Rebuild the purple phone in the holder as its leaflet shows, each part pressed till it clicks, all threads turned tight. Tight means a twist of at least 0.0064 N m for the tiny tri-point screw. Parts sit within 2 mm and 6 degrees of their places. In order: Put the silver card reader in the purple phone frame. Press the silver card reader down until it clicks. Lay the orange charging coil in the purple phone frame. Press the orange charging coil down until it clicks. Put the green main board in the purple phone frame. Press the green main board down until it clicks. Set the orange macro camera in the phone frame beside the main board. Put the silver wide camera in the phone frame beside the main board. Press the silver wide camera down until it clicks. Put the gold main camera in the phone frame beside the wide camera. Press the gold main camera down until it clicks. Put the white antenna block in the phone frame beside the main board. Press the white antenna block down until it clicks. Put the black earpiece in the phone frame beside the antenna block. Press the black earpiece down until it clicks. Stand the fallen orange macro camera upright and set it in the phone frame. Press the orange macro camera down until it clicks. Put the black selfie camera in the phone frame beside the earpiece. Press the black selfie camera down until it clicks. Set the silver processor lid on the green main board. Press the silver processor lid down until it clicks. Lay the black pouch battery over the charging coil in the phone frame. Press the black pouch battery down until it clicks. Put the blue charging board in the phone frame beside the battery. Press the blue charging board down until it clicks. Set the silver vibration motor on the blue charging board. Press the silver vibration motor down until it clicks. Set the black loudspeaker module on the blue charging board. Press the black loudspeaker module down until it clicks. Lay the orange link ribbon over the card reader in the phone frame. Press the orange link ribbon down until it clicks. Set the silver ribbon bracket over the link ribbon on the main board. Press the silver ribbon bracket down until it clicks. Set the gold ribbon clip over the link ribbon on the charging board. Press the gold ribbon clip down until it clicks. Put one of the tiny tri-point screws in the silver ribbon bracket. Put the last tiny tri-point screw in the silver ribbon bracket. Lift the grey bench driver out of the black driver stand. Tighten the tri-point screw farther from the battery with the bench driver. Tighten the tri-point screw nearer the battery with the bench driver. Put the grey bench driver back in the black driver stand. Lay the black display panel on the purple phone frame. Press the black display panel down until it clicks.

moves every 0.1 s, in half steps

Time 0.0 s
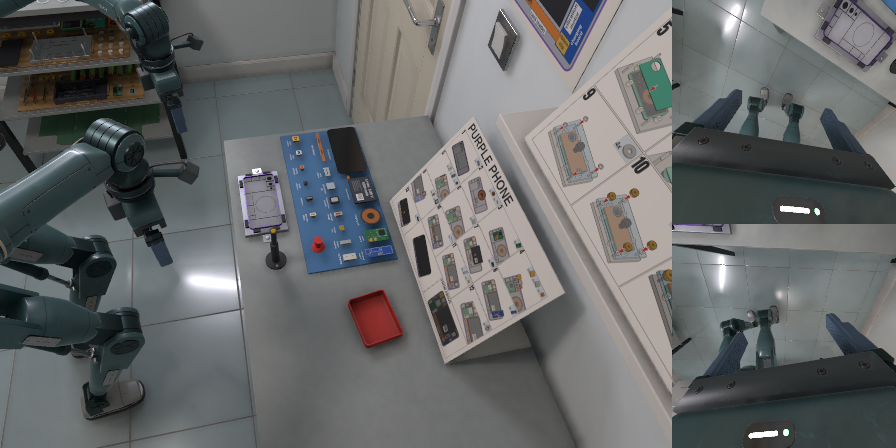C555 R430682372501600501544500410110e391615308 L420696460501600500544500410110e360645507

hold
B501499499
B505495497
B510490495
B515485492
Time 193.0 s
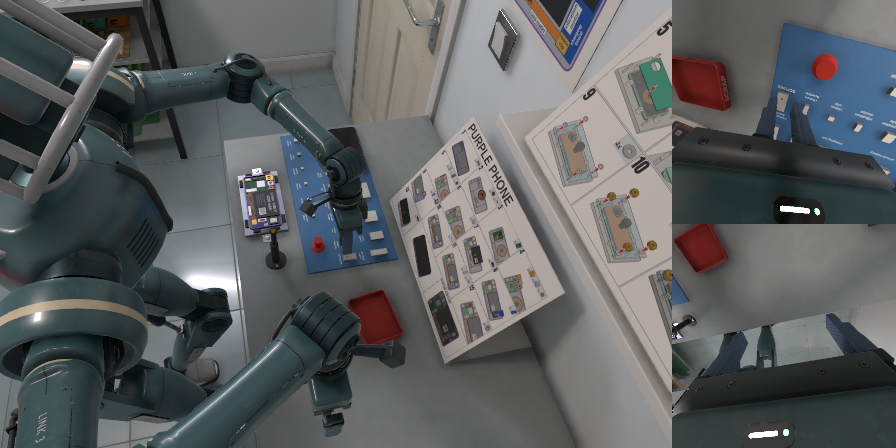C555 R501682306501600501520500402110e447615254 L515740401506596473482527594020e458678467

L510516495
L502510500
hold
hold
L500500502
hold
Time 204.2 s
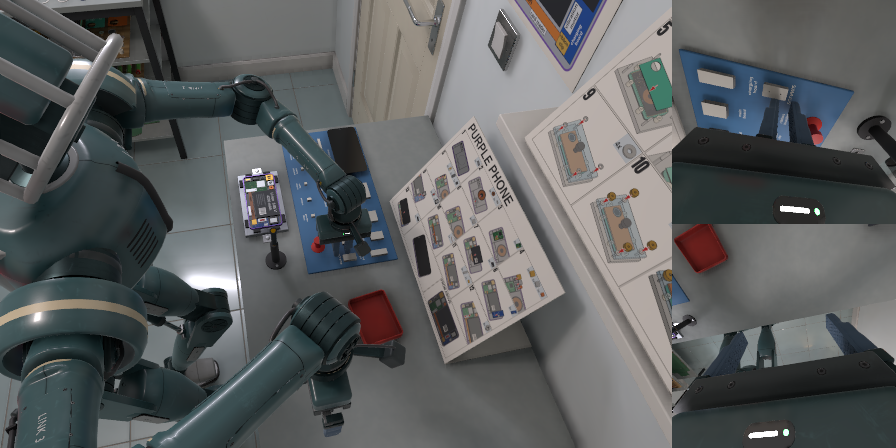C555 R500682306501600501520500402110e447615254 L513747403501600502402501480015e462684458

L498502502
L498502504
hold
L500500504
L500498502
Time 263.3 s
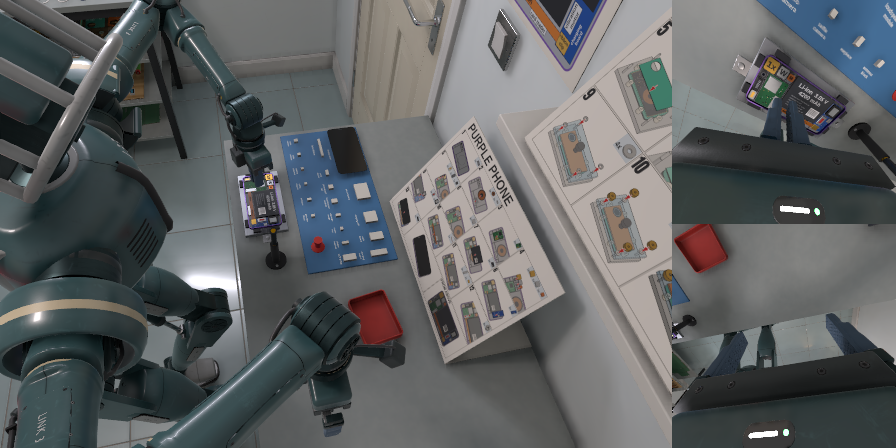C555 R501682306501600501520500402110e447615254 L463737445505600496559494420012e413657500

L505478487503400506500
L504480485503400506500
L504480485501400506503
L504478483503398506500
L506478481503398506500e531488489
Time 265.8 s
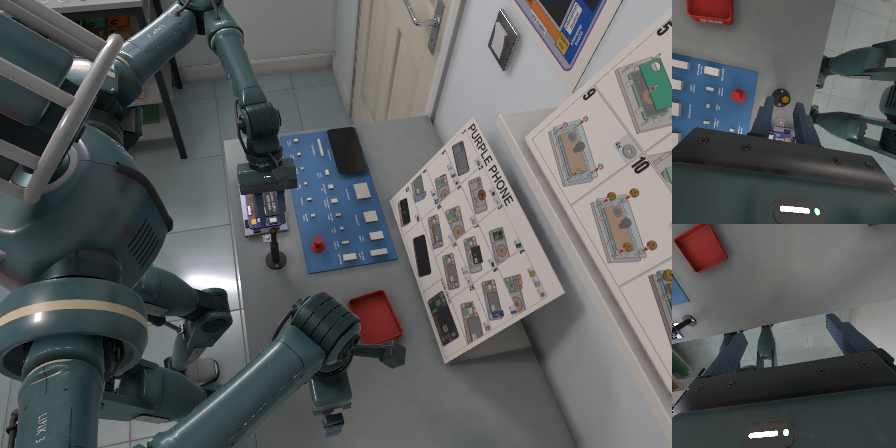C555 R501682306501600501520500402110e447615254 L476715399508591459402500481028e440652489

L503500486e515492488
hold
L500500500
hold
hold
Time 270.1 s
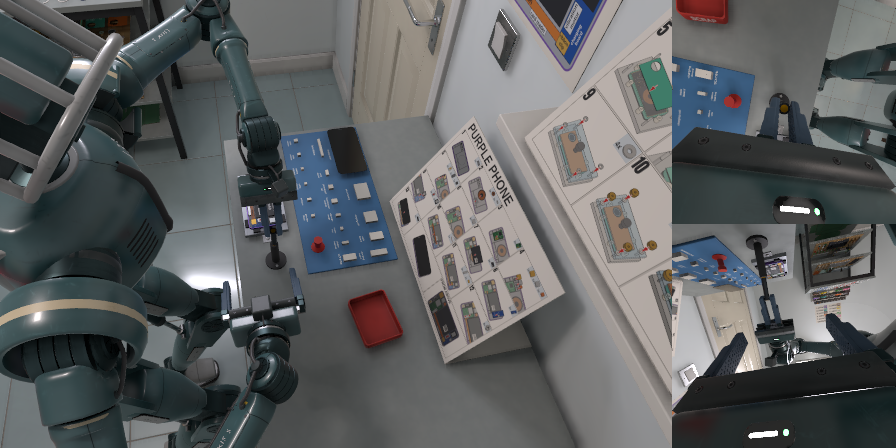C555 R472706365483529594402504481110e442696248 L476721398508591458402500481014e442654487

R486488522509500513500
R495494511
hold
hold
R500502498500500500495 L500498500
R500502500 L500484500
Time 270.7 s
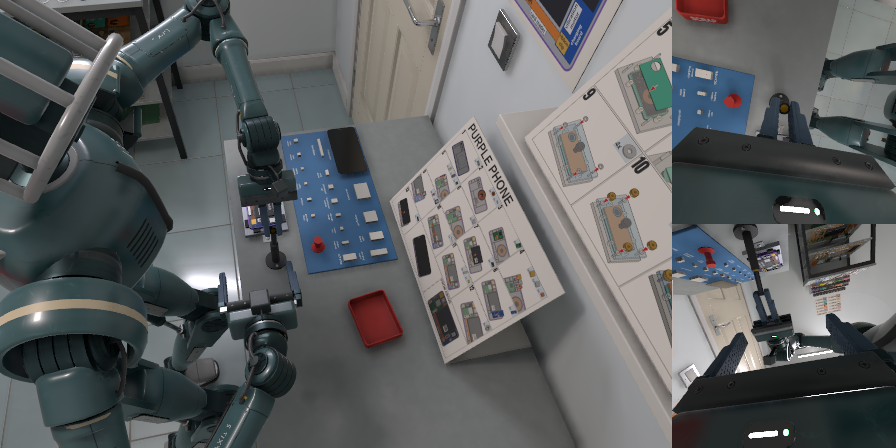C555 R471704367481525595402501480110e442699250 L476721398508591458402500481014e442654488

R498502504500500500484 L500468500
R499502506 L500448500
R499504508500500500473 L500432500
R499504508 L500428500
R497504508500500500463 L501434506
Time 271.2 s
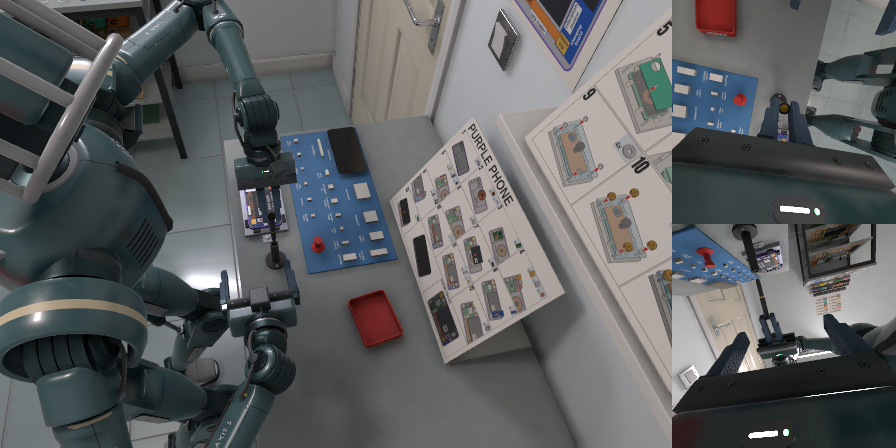C555 R470705368481525595402501481099e443700252 L476706398508591458402500481014e439648488

R497504510 L497454528e468482517
R497504510500500500469 L490476553e445492530
R499504510 L484498578
R497504510500500500476 L480514595
R497504510 L470520596
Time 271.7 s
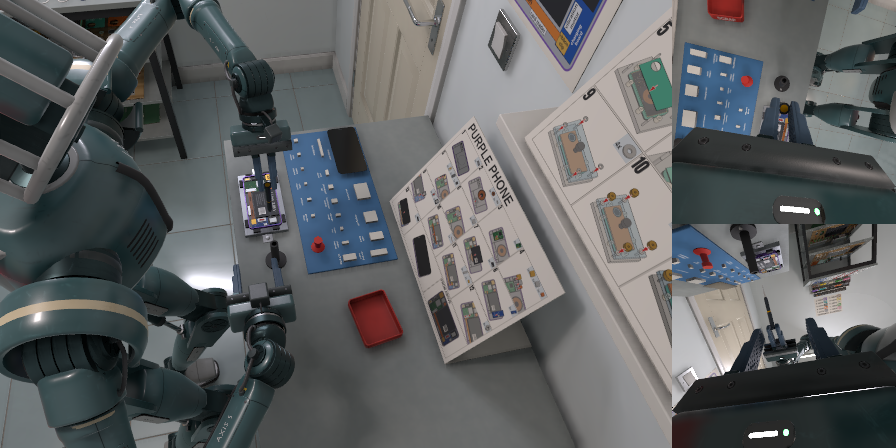C555 R470706371481525595402501480054e444703254 L473701414508590458402500481014e422648497

R499504510500500500482 L462522595
R499504508 L457522591
R497504508500500500486 L453524587
R497504510 L452530577
R499504512500502498491 L453534565
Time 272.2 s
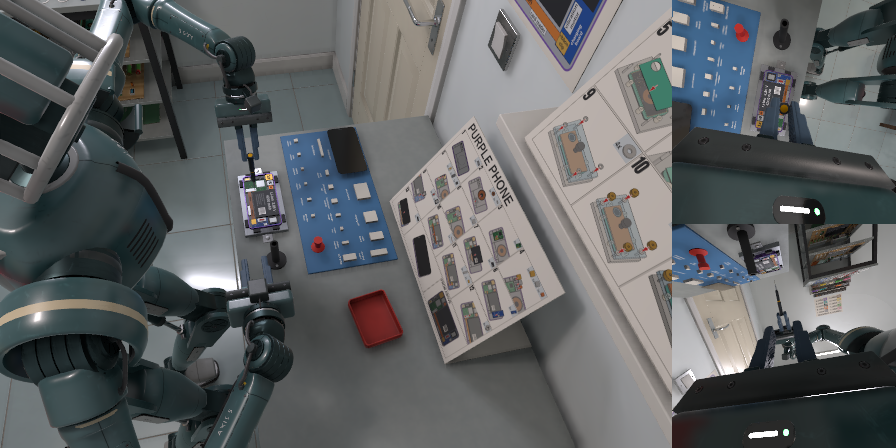C555 R469708374481525595402501480026e445705256 L461708439509590458402500481014e393657502

R497508526 L465532546
R489514545 L479526526
R485522570 L490520515
R483528588 L495514511
R480530601
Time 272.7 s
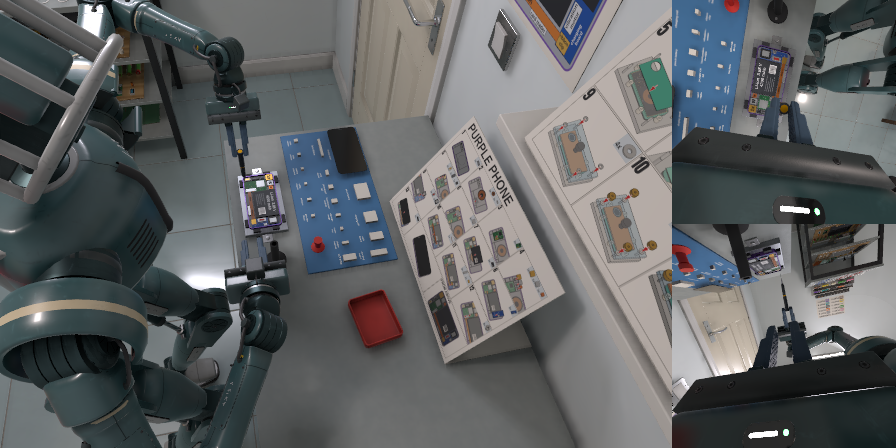C555 R466712389482525595402502481019e450714268 L455714447508591459402500481014e382659501

R479532603
R479532603
R480532601
R480530601
R480528599
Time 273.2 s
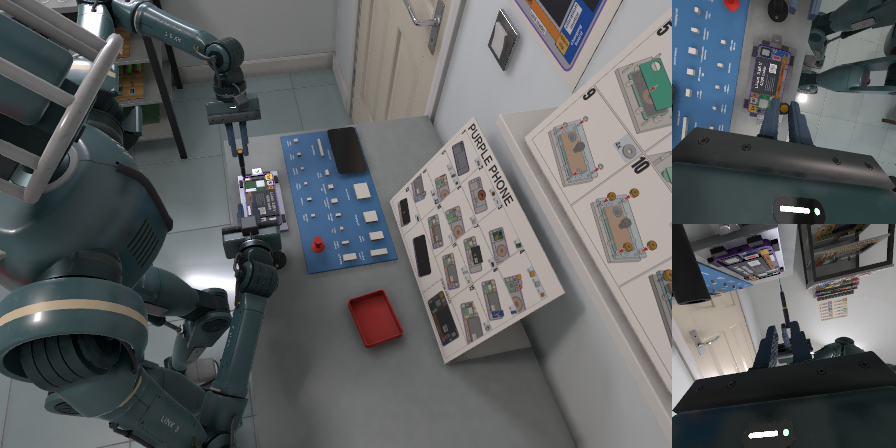C555 R461721418482525595402502481019e452727295 L455715447508591459402500481014e382659501

R482524594
R485520586
R489514564
R492508541
R498504520
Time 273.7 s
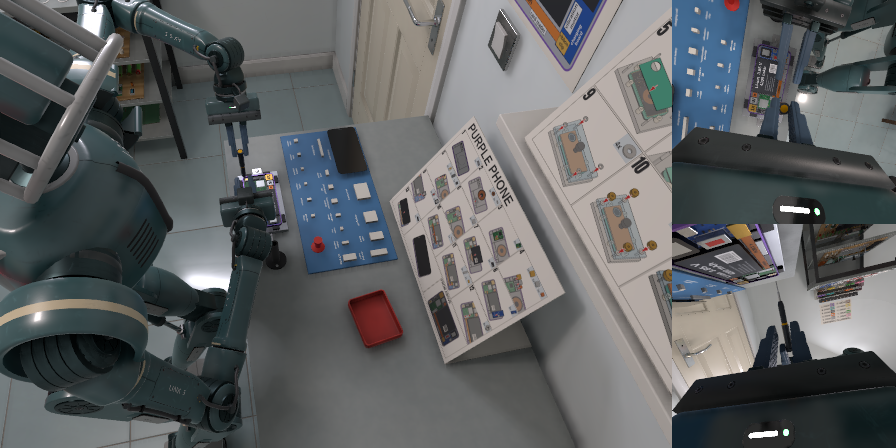C555 R457725438482525595402501481019e451729315 L455714447508591459402500481014e382659501

hold
hold
R500500498
hold
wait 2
L500504498
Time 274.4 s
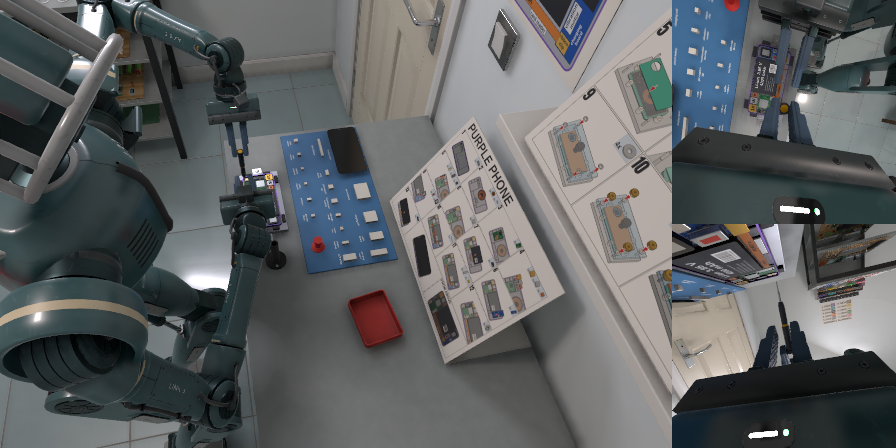C555 R457725439482526595402501481019e451729315 L455715447508591459402500481014e382659501

L502510496
L502512496
L502510496
L502506496
hold
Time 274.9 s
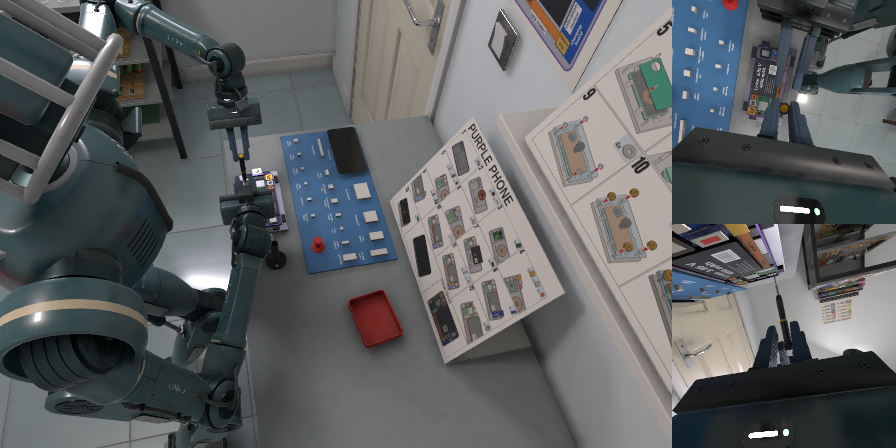C555 R457725439482526595402501481019e451729315 L456717446508591459402500481014e384659501

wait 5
L500502500
L500504498
hold
L500502498
L502504498
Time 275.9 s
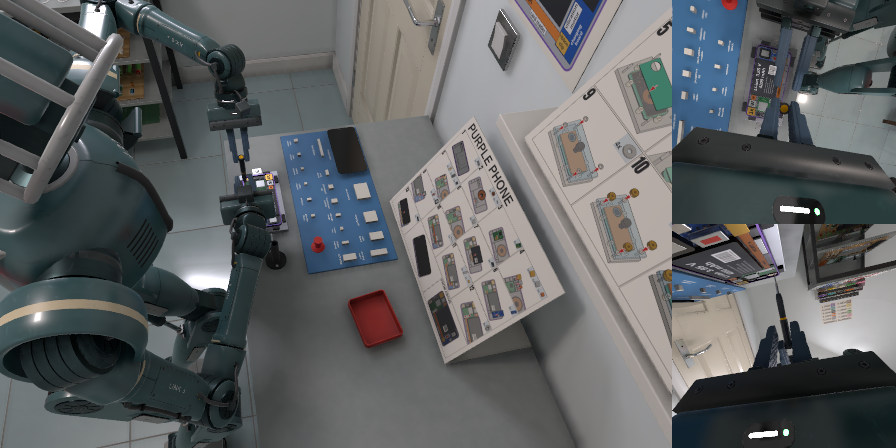C555 R457725439482526595402501481019e451729315 L456718445508591459402500481014e384659501

hold
L500506502
L500510502
L500510502
L500510502
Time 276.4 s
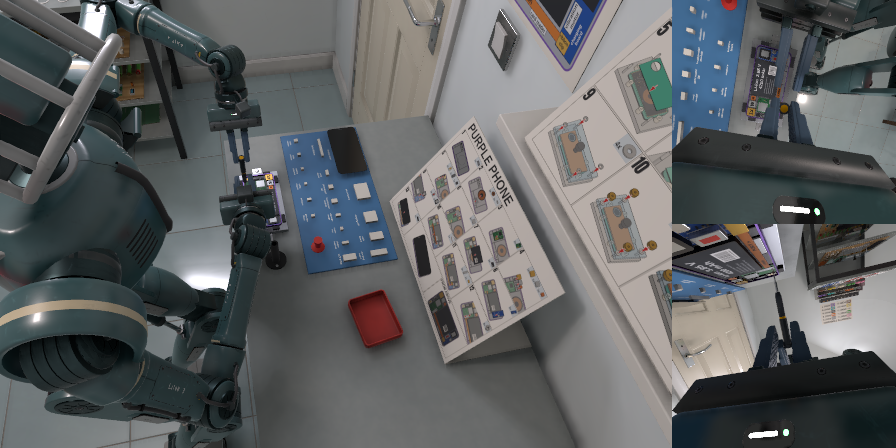C555 R456725439482525595402501481019e451729315 L456718445508591458402500481014e384659501

hold
hold
hold
hold
hold
hold
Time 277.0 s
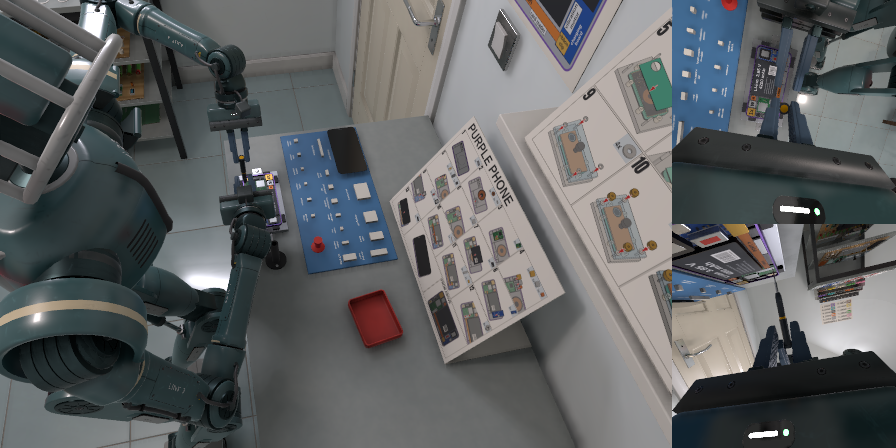C555 R456725439482526595402501481019e451729315 L456718445508590458402500481014e384659501

hold
hold
hold
hold
hold
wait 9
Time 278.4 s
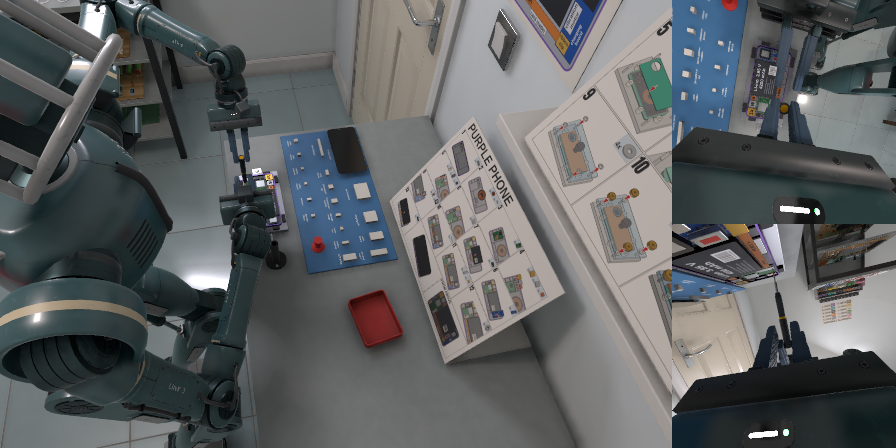C555 R456725439482526595402501481019e451729315 L456718445508590458402500481014e384659501

hold
hold
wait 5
R498502518
R496504537
R494504543
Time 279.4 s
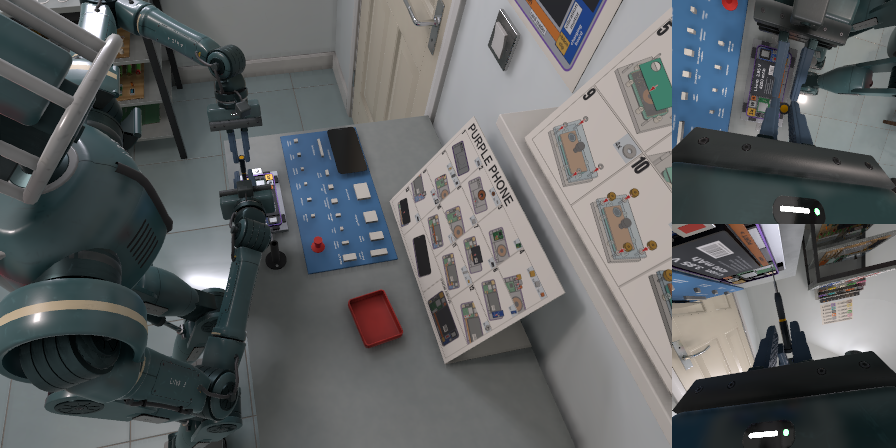C555 R456726444482525595402501481019e451729319 L456718445508590458402500481014e384659501

R496506539 L498512502
R503504524
R507502511
R504500516
R501500526
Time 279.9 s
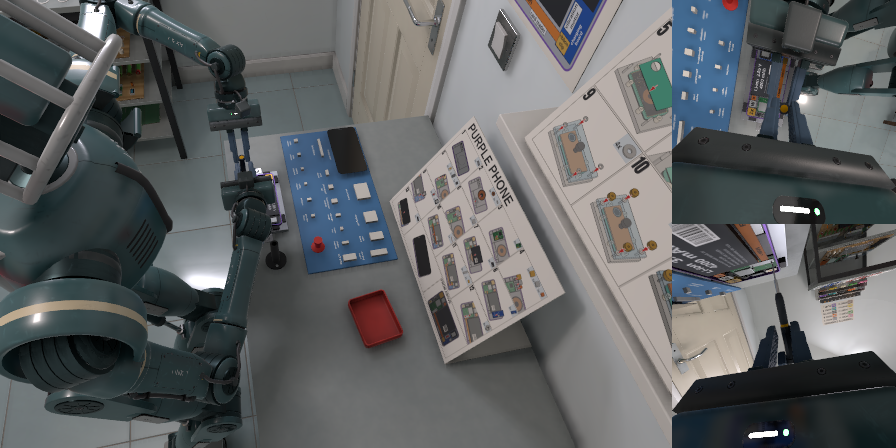C555 R456726450482526595402501481019e451728325 L456718445509590458402501481014e384659501

R499500532500500500500
R498500534
R498500534
R497500530
R492500519
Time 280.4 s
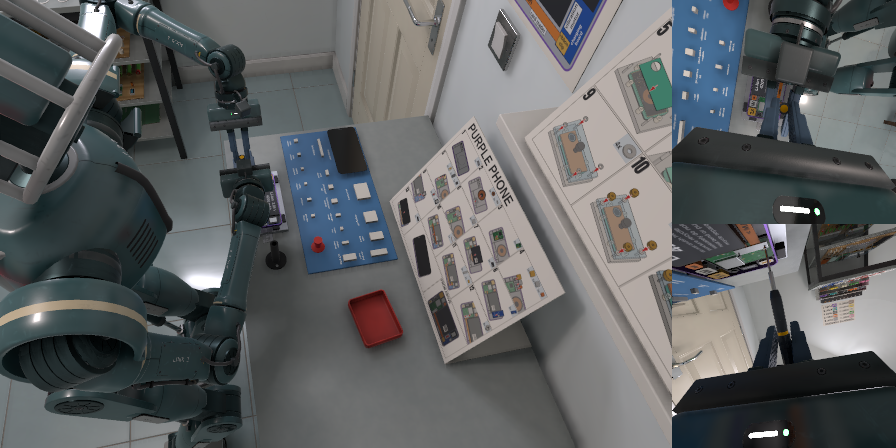C555 R454726458482526595402501481019e451727333 L456718446509590458402501481014e384659501

R488500503e500500500
R490500485e504502483
R501500472
R505502467
R507502469
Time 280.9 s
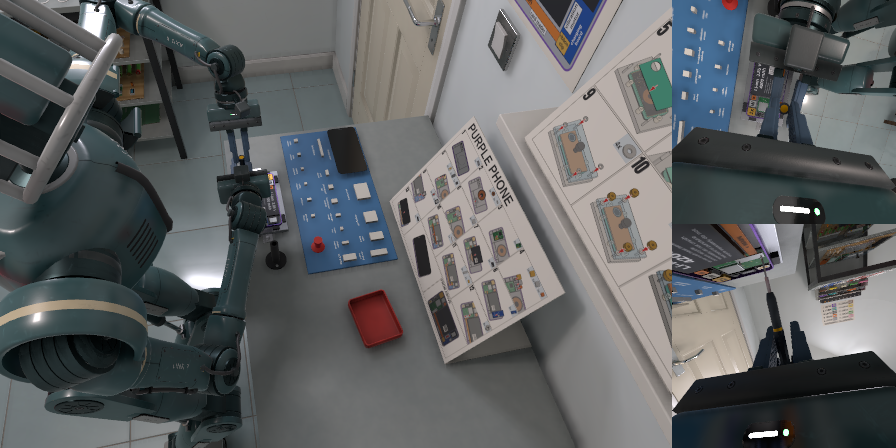C555 R453726453482525595402501481019e451727329 L456718445509591458402501481014e384659501

R507502469 L500512500
R507502471
R510500485
R516500500
R512502517
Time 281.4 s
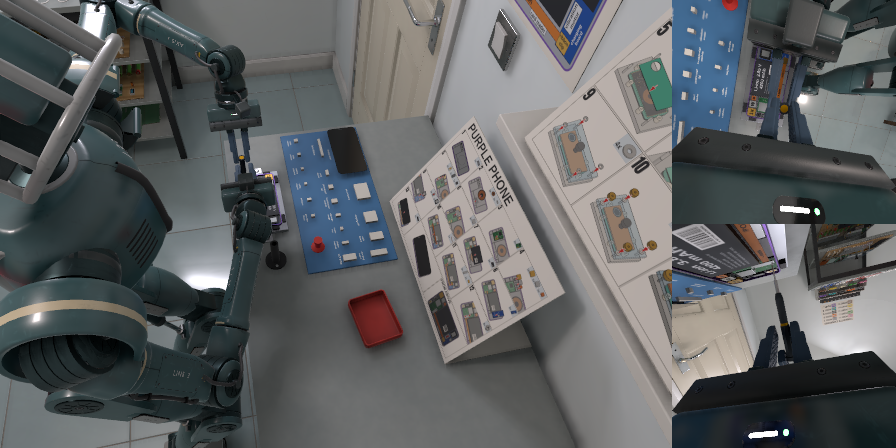C555 R456726449481526595402501480019e453728323 L456718445509590458402501481014e384659501

R499500528
R498500534
R498500534
R498500534 L498512500
R497500532
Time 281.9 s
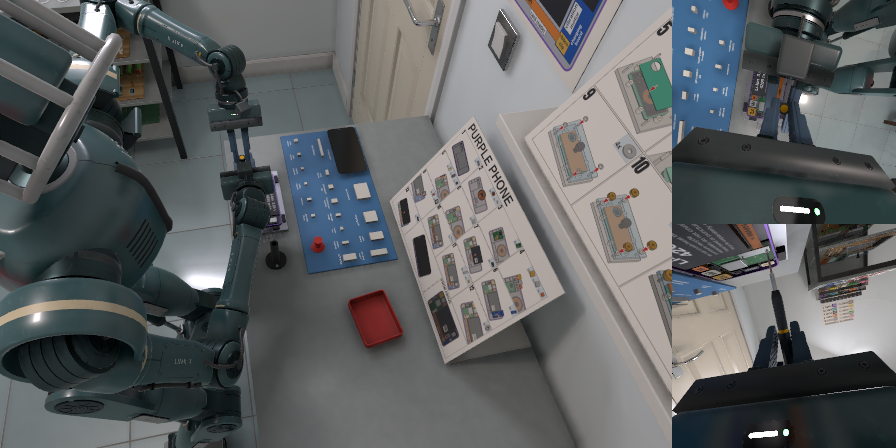C555 R454726457481526595402501480019e452726331 L456718446509591458402501481014e384659501

R492500519 L498512500500500502500
R486500501
R490500485
R499502474
R505502469 L498512500
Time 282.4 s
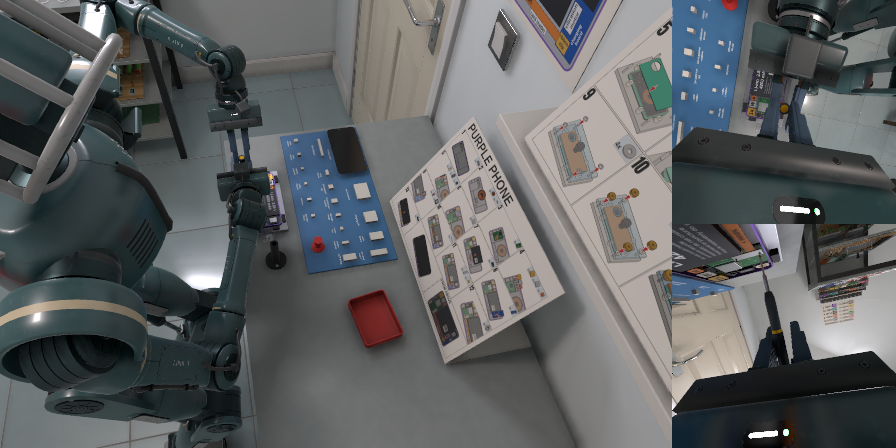C555 R453726455482525595402501481019e451727330 L456718445509590458402500481014e384659501

R505500467
R505500467
R507502471
R512502485
R516500500
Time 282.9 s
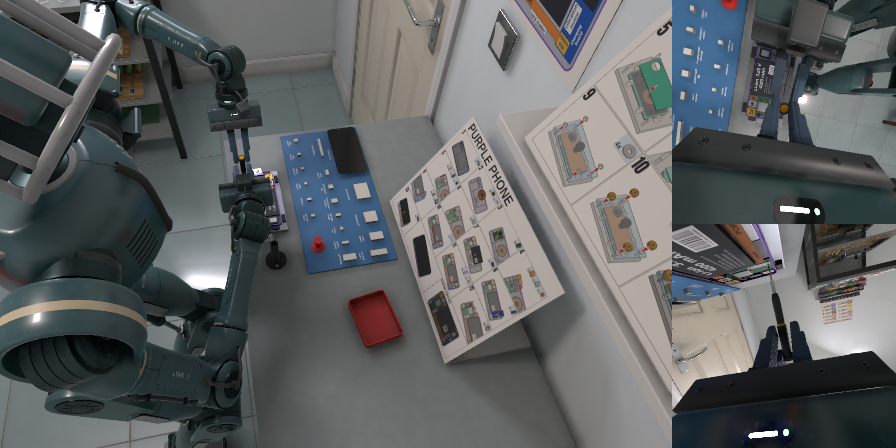C555 R455726448482525595402501481019e452728323 L456718445508590458402500481014e384659501

R512500517
R499500528
R498500534 L498512500
R498500534
R498500534
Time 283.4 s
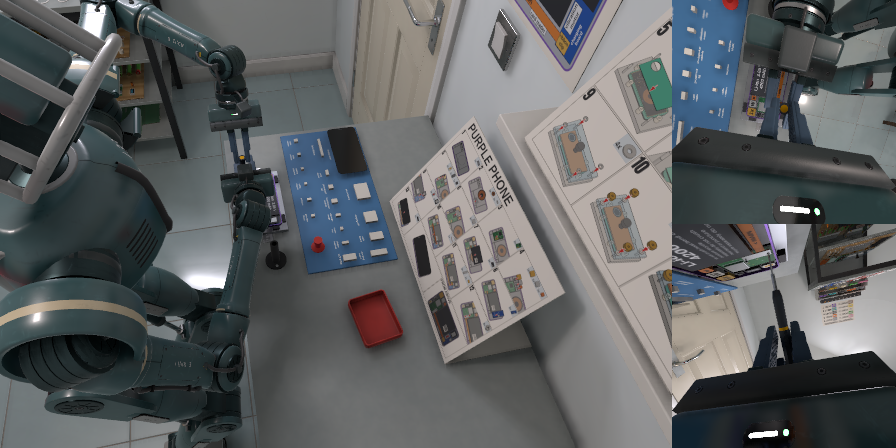C555 R455726455481526595402501480019e453726330 L456718446509590458402500481014e384659501

R495500531
R492500519
R486500503
R490502485
R501502472
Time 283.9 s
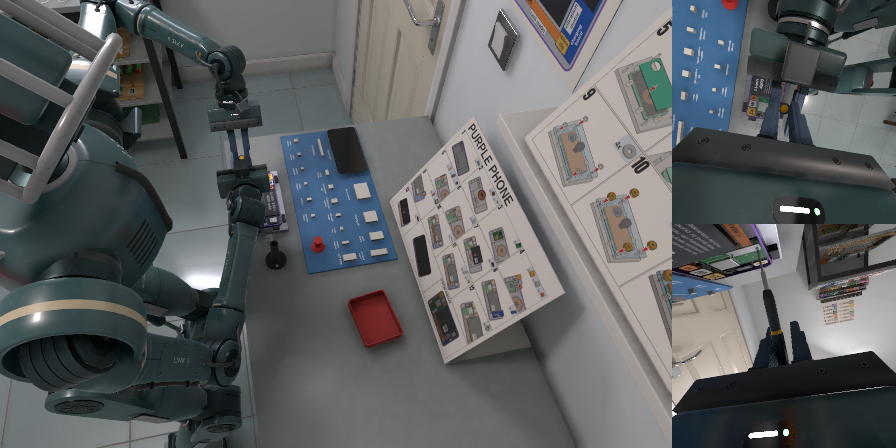C555 R453726456482526595402501481019e451726332 L456718445509590458402500481014e384659501

R505502467 L498512500
R505500469
R505500469
R505500469
R504502481
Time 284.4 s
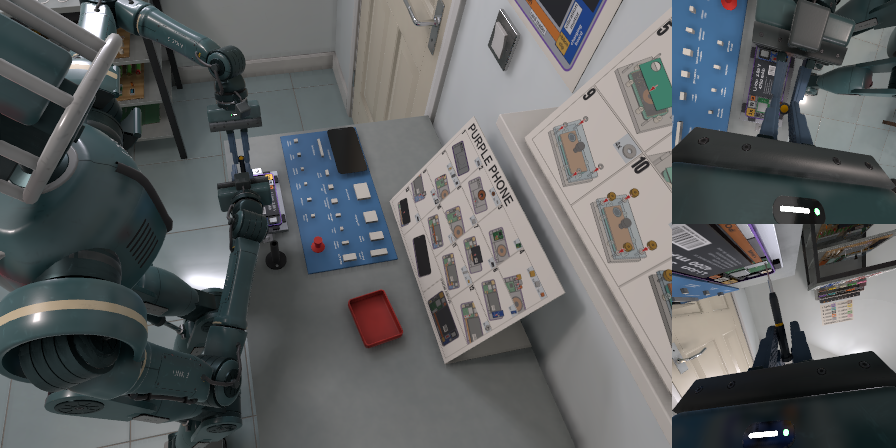C555 R454726448482525595402501481019e452728324 L456718445508590458402500481014e384659501

hold
hold
hold
hold
L500512502
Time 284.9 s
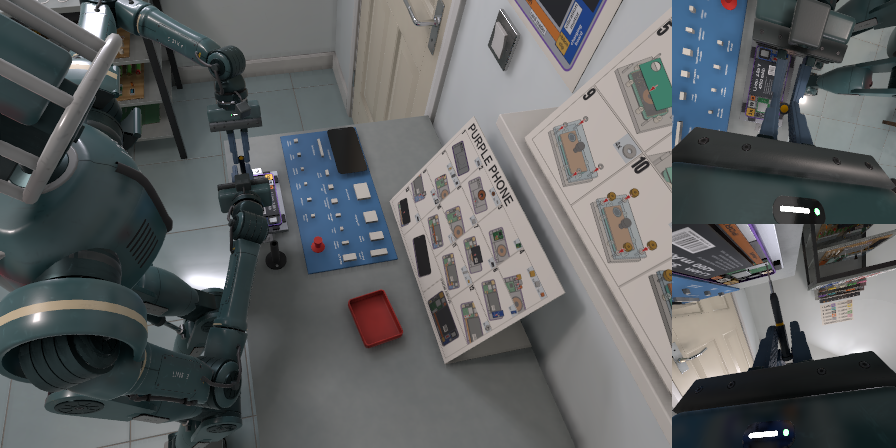C555 R454726448482525595402501481019e452728323 L456718445508590458402500481014e384659501

R500500500
hold
hold
hold
hold
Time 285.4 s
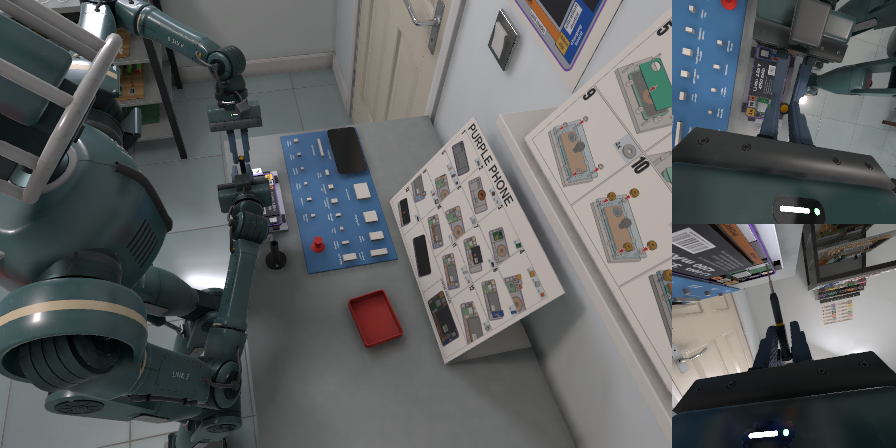C555 R454726448482526595402501481019e452728323 L456718445508590458402500481014e384659501

hold
hold
hold
hold
R508502503
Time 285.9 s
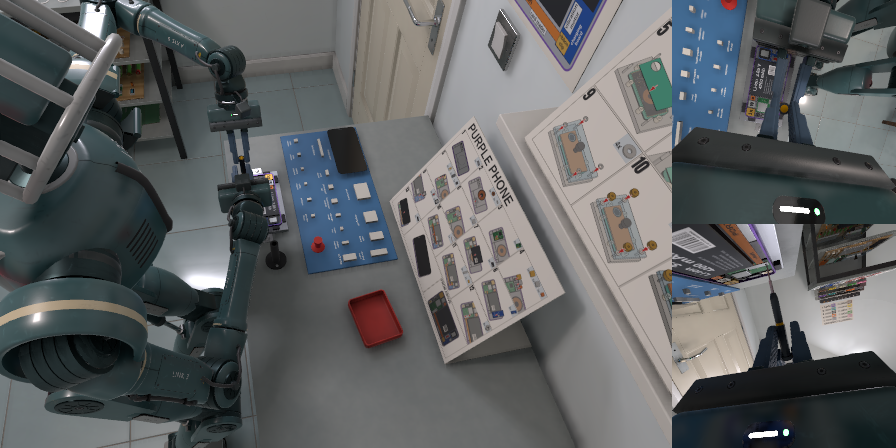C555 R454726448482525595402501481019e452728323 L456718445508590458402500481014e384659501

R517502508
R512502519
R501500528
R497500532
R498500534
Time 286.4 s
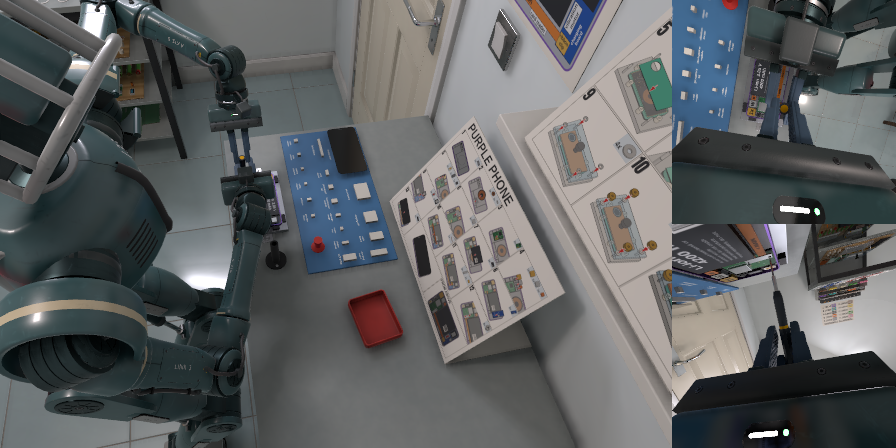C555 R455726454481526595402501480019e453727328 L456718446509590458402500481014e384659501

R498500534
R495500533
R490500519
R486500503
R490502485
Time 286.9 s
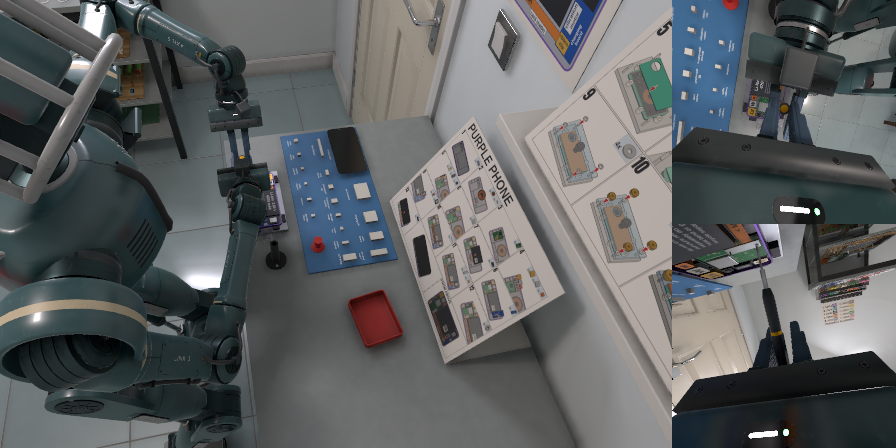C555 R453726458482525595402501481019e451726333 L456718445509590458402501481014e384659501

R501502472
R505502467
R505502467
R507502467
R507502469
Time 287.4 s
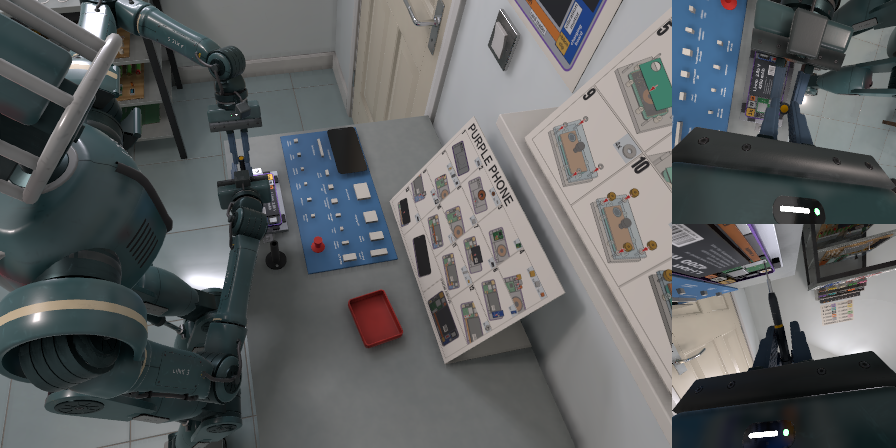C555 R454726449482526595402501481019e452728325 L456718445508590458402500481014e384659501

R510500477
R512500483
R515502470
R512500457
R507502469
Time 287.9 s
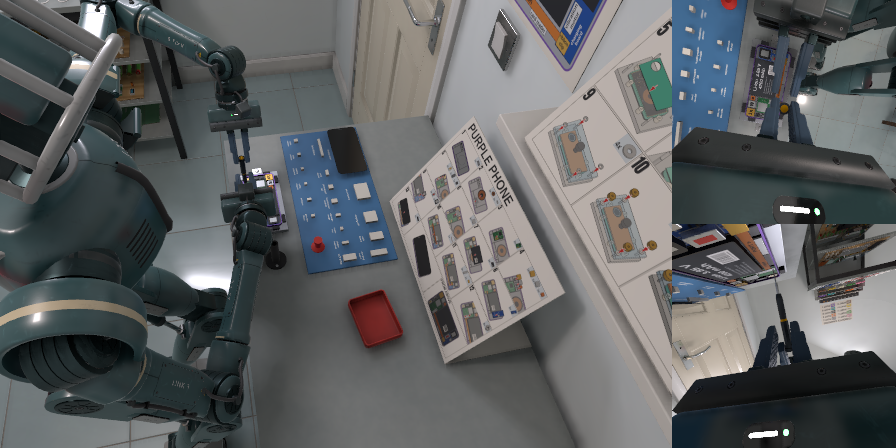C555 R457726440482526595402501481019e453728317 L456718445508590458402500481014e384659501

R503502492
hold
hold
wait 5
R502502502
hold
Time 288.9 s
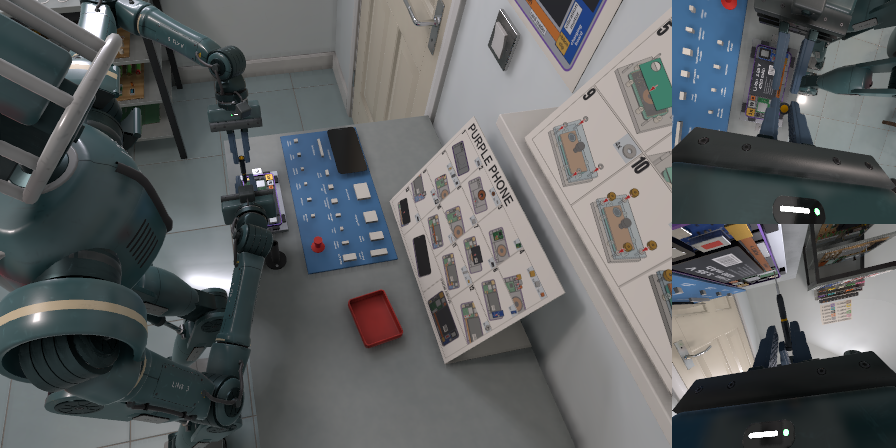C555 R457727440482525595402501481019e454728316 L456719445508590458402500481014e384659501

hold
hold
R506500501 L500504502
R512500503 L500498502
R517500504 L504492502
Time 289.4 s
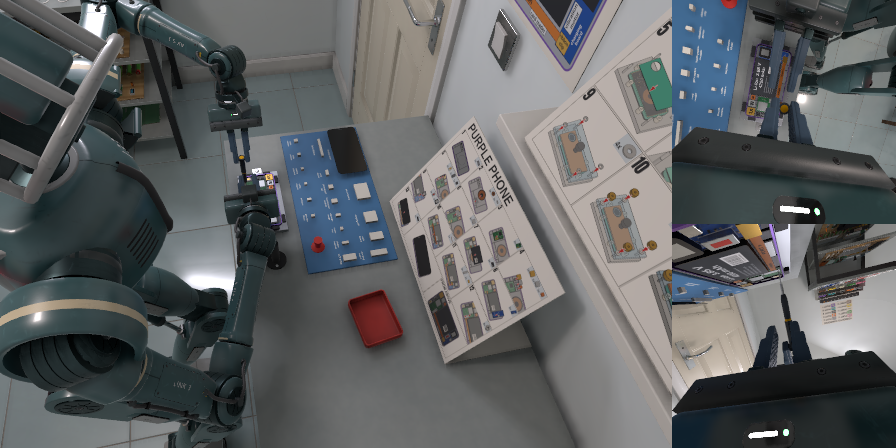C555 R459727441482526595402501481019e454728316 L456718446508591458402500481014e384659501

R519500504 L510486503
R519500504 L519488508
R514500503 L523494510
R508500501 L519500506
L510504499
